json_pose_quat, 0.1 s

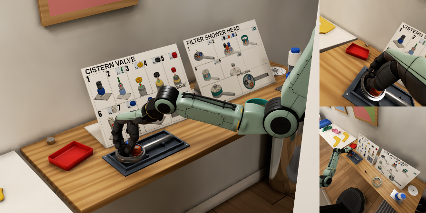R 661 310 66, 15 19 -97, 99 -5 14, 18, tips 19 35 148, 31 72 150, 8 71 149, -13 52 67. Base. Camera -368 1170 908, 62 -63 -46, -73 -69 -4
{"arm": {"position": [0.661, 0.310, 0.066], "rotation": [0.018, -0.713, -0.690, -0.121], "gripper": 0.018, "thumb": [0.019, 0.035, 0.148], "index": [0.031, 0.072, 0.150], "middle": [0.008, 0.071, 0.149], "ring": [-0.013, 0.052, 0.067]}, "base": [0.000, 0.000, 0.000]}

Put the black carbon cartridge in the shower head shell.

{"arm": {"position": [0.661, 0.309, 0.062], "gripper": 0.003, "thumb": [0.021, 0.054, 0.142], "index": [0.029, 0.061, 0.146], "middle": [0.008, 0.064, 0.146], "ring": [-0.013, 0.052, 0.068]}}
